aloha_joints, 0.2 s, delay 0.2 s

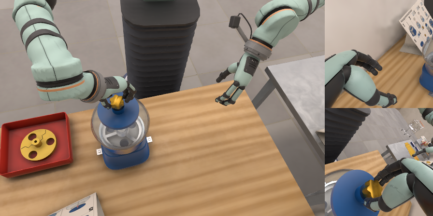R joints 77 43 -54 52 155 -120 -49, 551 -189 325, 0 0 -100, -44 90 0, 35, tips 13 15 104, 17 63 106, 4 62 106. L joints 74 55 -63 98 90 -59 72, 552 81 342, -10 -41 -91, -97 24 0, 52, tips 13 -7 105, 18 -72 105, 4 -71 105. Torso joints 316. Camera 862 -158 825, -48 14 -86, 15 99 8
[1.298, 0.963, -1.097, 1.709, 1.566, -1.026, 1.252, 0.65, 0.013, -0.007, 0.105, 0.018, -0.072, 0.105, 0.004, -0.071, 0.105, 1.346, 0.743, -0.943, 0.901, 2.702, -2.095, -0.850, 0.43, 0.013, 0.015, 0.104, 0.017, 0.063, 0.106, 0.004, 0.062, 0.106, 0.316]

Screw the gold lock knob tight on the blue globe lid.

[1.298, 0.963, -1.097, 1.708, 1.567, -1.025, 1.251, 0.65, 0.013, -0.006, 0.104, 0.018, -0.072, 0.105, 0.004, -0.071, 0.105, 1.351, 0.740, -0.948, 0.896, 2.702, -2.100, -0.843, 0.21, 0.013, 0.018, 0.104, 0.017, 0.058, 0.106, 0.004, 0.056, 0.106, 0.316]
